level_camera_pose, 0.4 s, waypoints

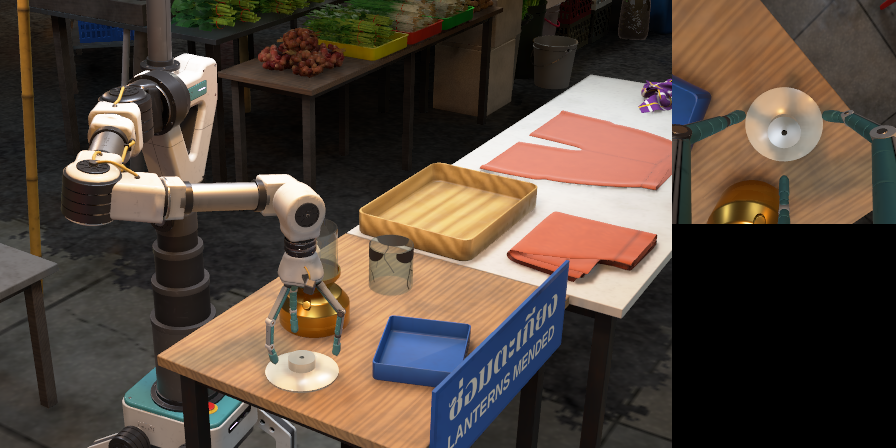R -69 1030 1687, 0 100 0, -96 0 28, 122, tips 0 -67 199, 58 34 200, -58 34 199. Base. Camera 1092, 0 42 91, 100 0 0
R483758672500600500404500528122t500500500i500500500m500500500 B500500500

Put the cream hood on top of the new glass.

R483765672500600500404500528123i501501500m499500500
